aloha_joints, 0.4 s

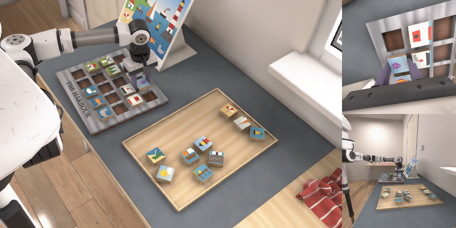R joints -72 85 92 103 95 89 72, 708 174 38, -1 0 -100, -97 22 1, 44. Torso joints 587. Base. Camera 100 -552 982, 47 44 -76, 71 -71 3
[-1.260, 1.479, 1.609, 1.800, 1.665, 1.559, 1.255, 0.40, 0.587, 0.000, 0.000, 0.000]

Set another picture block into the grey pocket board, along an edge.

[-1.260, 1.477, 1.612, 1.799, 1.668, 1.556, 1.263, 0.54, 0.587, 0.000, 0.000, 0.000]
